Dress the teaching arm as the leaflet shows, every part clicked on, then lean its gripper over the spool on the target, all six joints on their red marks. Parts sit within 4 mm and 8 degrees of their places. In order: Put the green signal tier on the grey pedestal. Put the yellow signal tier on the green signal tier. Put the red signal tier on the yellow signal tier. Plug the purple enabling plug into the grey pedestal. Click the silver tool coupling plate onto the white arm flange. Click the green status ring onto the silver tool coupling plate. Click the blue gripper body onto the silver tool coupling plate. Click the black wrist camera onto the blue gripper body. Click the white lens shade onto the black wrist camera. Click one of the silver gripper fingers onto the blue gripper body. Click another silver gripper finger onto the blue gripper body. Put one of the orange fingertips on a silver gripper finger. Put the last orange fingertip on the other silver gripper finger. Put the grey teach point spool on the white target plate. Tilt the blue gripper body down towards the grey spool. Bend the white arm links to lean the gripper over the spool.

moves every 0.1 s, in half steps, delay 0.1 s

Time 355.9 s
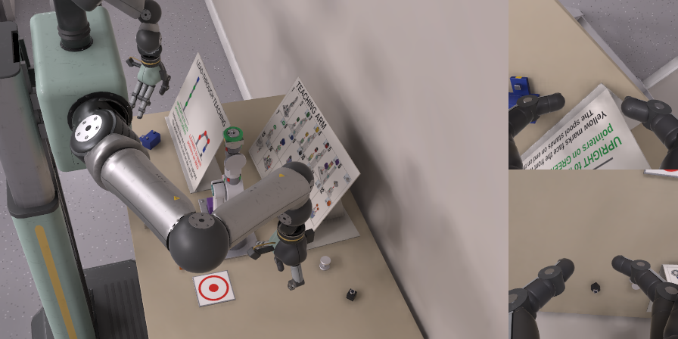C545 R527808471500600500458500591036t500472645i523600632m500526647r477599632e482713418 L427839664500600500555500584051t500535631i523399631m500467632r477398629e367729683

R498498499
Lt500505505m500495505
Lt500518513m500482513
Lt500531514m500474514
Lt500531510m500471509
Lm500477502
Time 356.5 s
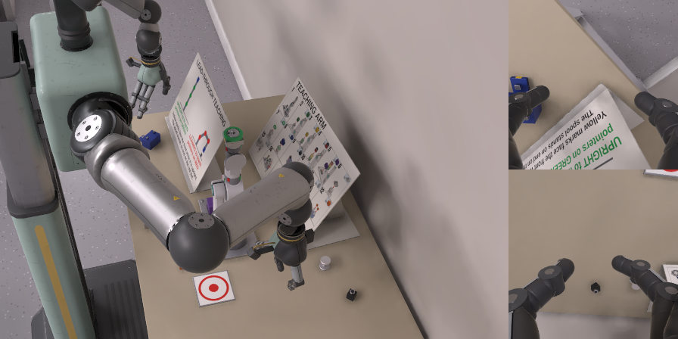C545 R527808471500600500458500591036t500472645i523600632m500526647r477599632e482713418 L427839664500600500555500584094t500557645i523399631m500445646r477398629e367729683

Lt500514499m500486500
hold
hold
B500499500
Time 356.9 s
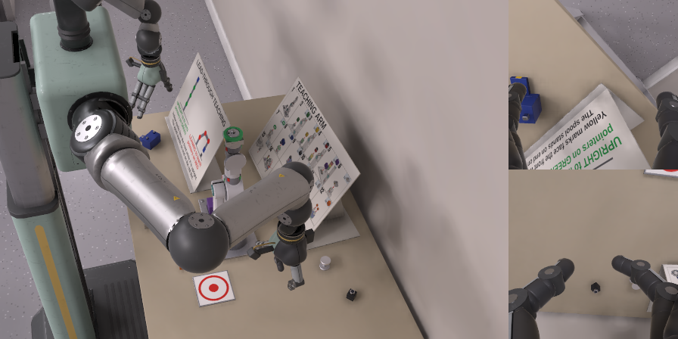C545 R527808471500600500458500591036t500472645i523600632m500526647r477599632e482713418 L427839664500600500555500584126t500575645i523399631m500426647r477398629e367729683

B497491500
B492478500
L498496493 B487464500
B483455500
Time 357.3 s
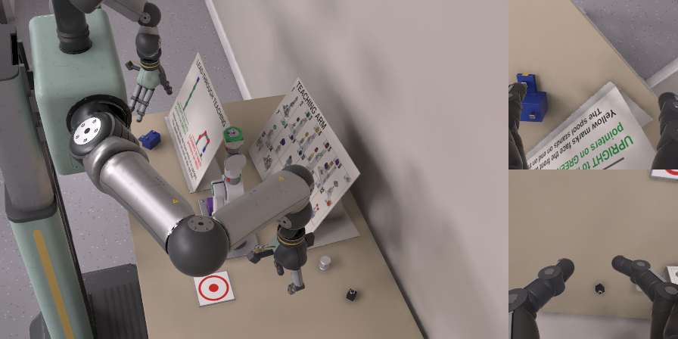C545 R527808466500600499458501591037t500472645i523600632m500526647r477599632e482713414 L427840658500600499555501584126t500576645i523399631m500426647r477398629e367729678

B482452500
B484457500
B488467500
B494483500
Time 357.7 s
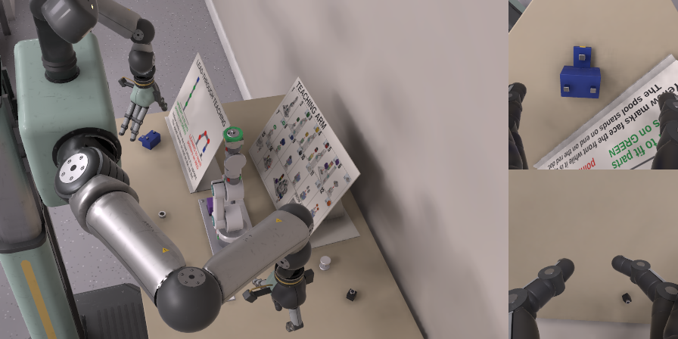C545 R525808443500600501458499591037t500472645i523600632m500526647r477599632e480713393 L425838635500600500555500584126t500576645i523399631m500426647r477398629e365729657

hold
hold
hold
hold
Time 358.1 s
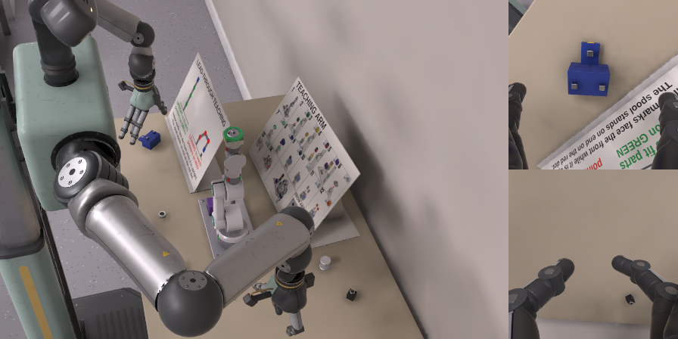C545 R525808442500600500458500591037t500472645i523600632m500526647r477599632e481713389 L425839635500600500555500584126t500576645i523399631m500426647r477398629e365729653

hold
hold
hold
hold
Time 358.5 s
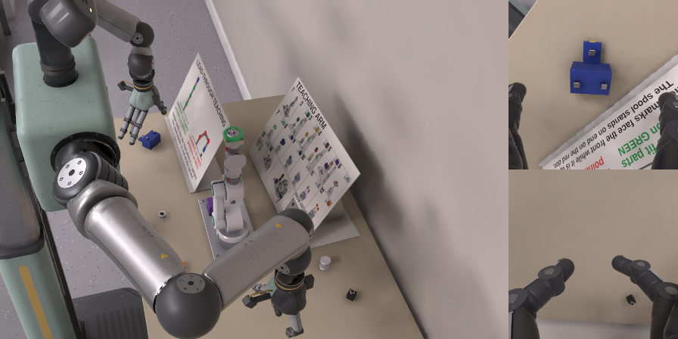C545 R525808441500600500458500591037t500472645i523600632m500526647r477599632e480713388 L425839634500600500555500584126t500576645i523399631m500426647r477398629e365729653

R517510520501494498500 L499496502t500497500i500498498m500502500r500499500
R536522540501486496500 L500492500t500494500m500506500
R554532556504476495500 L502498501t500491500m500509500
R567538568504468493500e563506561 L500506500t500490500m500510500
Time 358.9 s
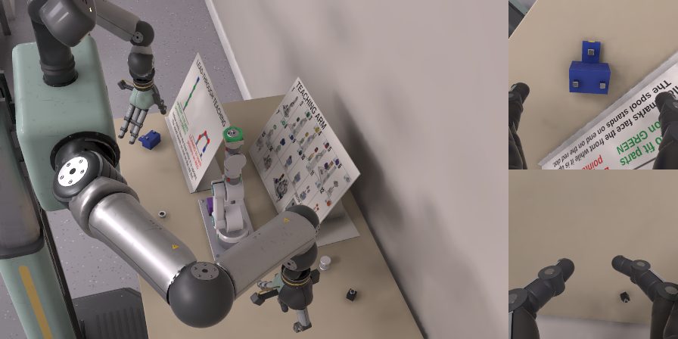C545 R530811447502600501452500587037t500472645i523600632m500526647r477599632e485712392 L426838634500600500555500584124t500572645i523400631m500430647r477396628e365728653

R571540576504462493500e565514568 Lt500490499m500510499e508498502
R571540576507458492500e560516570 Lt500491499m500510499
R572536574509458492500e552512570 Lt500493500m500510500
R572536574509456492500e550514578 Lt500494500m500510500
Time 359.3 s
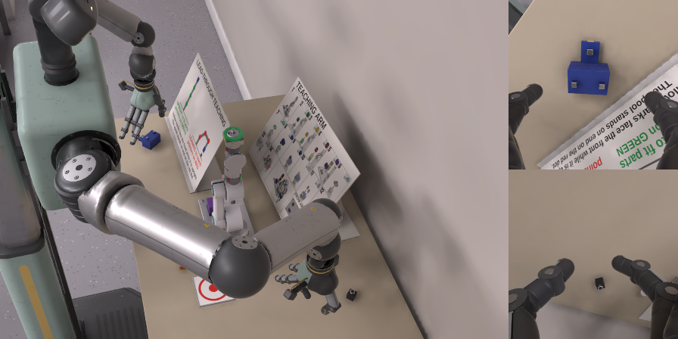C545 R547821464505600506428500570037t500472645i523600632m500526647r477599632e499714407 L426839634500600500555500584099t500560645i523400632m500443647r477397629e366728653

R573534576509456492500 Lt500494500m500511500
R573532576511458493500 Lt500493500m500510500
R574536574510460495500 Lt500492500m500505500
R571538569508464494500e532548589 Lt500491500m500503500
